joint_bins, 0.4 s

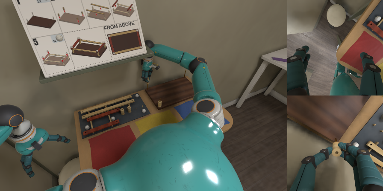R joints 99 69 -54 83 -90 100 100, 585 -297 113, 1 2 -100, -44 90 1, 10, tips 0 -13 145, 12 16 146, -12 12 147. L joints 104 114 -54 134 -62 94 -20, 331 330 184, 0 -1 -100, 34 -94 1, 126, tips 0 75 145, 12 -74 147, -12 -74 147. Torso joints 380. Base. Camera -74 147 719, 61 -38 -69, -55 -84 -3

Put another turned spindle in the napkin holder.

127 128 128 128 128 127 128 0 128 128 128 128 128 128 128 128 128 128 128 128 128 128 128 128 255 128 128 128 128 128 128 128 128 128 128 128 128 128
